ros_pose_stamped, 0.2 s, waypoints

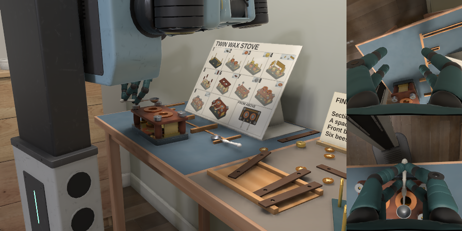R 203 112 940, -40 9 -91, 27 96 -2, 0, tips 18 -5 130, 19 8 131, -19 10 132, -19 -10 132. L 404 318 950, 0 0 -100, 84 -54 0, 59, tips 18 38 131, 19 -38 131, -19 -38 131, -19 38 131. Base. Camera -441 -746 1179, 66 70 -27, 72 -70 -3
right_pose: {position: {x: 0.2025, y: 0.1122, z: 0.9400}, orientation: {x: -0.134, y: -0.969, z: -0.018, w: 0.208}}
right_gripper: {position: 0.0000}
right_thumb: {thumb_x: 0.0181, thumb_y: -0.0052, thumb_z: 0.1304}
right_index: {index_x: 0.0186, index_y: 0.0077, index_z: 0.1307}
right_middle: {middle_x: -0.0186, middle_y: 0.0100, middle_z: 0.1315}
right_ring: {ring_x: -0.0186, ring_y: -0.0102, ring_z: 0.1315}
left_pose: {position: {x: 0.4036, y: 0.3177, z: 0.9504}, orientation: {x: -0.878, y: -0.479, z: 0.000, w: 0.001}}
left_gripper: {position: 0.0590}
left_thumb: {thumb_x: 0.0185, thumb_y: 0.0376, thumb_z: 0.1309}
left_index: {index_x: 0.0186, index_y: -0.0376, index_z: 0.1311}
left_middle: {middle_x: -0.0186, middle_y: -0.0379, middle_z: 0.1311}
left_ring: {ring_x: -0.0186, ring_y: 0.0377, ring_z: 0.1310}
base: {forward: 0.0000, left: 0.0000, turn_left: 0.000}

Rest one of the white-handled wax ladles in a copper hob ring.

right_pose: {position: {x: 0.2007, y: 0.1138, z: 0.9406}, orientation: {x: -0.118, y: -0.971, z: -0.017, w: 0.208}}
right_thumb: {thumb_x: 0.0181, thumb_y: -0.0026, thumb_z: 0.1293}
right_index: {index_x: 0.0186, index_y: 0.0041, index_z: 0.1285}
right_middle: {middle_x: -0.0186, middle_y: 0.0024, middle_z: 0.1287}
right_ring: {ring_x: -0.0186, ring_y: -0.0026, ring_z: 0.1287}
left_pose: {position: {x: 0.4038, y: 0.3171, z: 0.9506}, orientation: {x: -0.878, y: -0.479, z: 0.000, w: 0.001}}
left_thumb: {thumb_x: 0.0185, thumb_y: 0.0378, thumb_z: 0.1309}
left_index: {index_x: 0.0186, index_y: -0.0380, index_z: 0.1311}
left_middle: {middle_x: -0.0186, middle_y: -0.0383, middle_z: 0.1311}
left_ring: {ring_x: -0.0186, ring_y: 0.0377, ring_z: 0.1311}
